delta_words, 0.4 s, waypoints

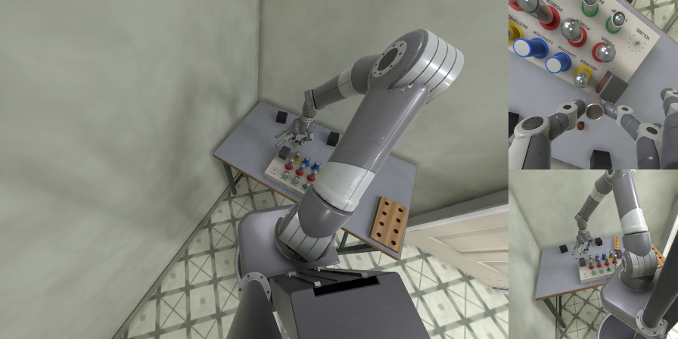R 233 740 583, -4 100 1, -100 -4 6, 23, tips 0 -23 176, 30 106 171, 0 23 178, -30 106 171. Camera 1728, 0 87 48, 100 0 0

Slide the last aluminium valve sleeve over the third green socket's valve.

R right 29 up 32 near 116 tipnear 1 close 15t500503499i500499500m500495498r500500500
